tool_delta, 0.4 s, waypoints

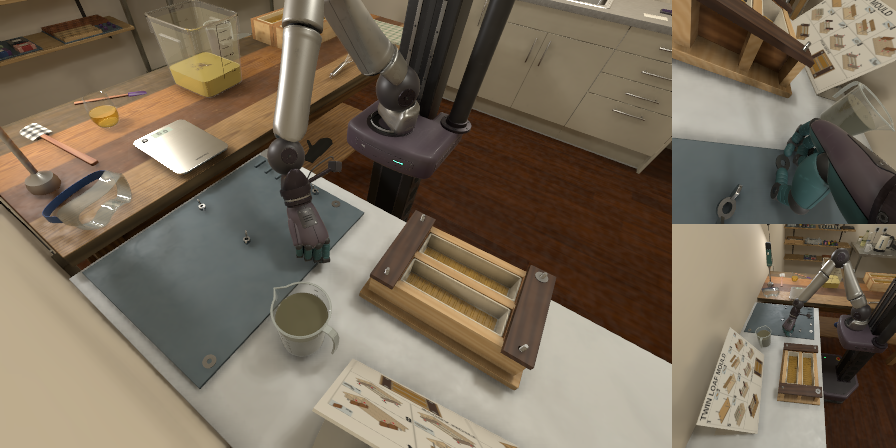R -14 621 442, 0 100 0, 46 0 -89, 9, tips 17 29 106, 18 63 108, 6 44 73, -10 40 66, -21 39 59. Base. Camera 625, 4 76 65, 100 -5 0

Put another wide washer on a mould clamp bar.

R500499490500500500491t501504499i501496499m500500495r500500496l501500496
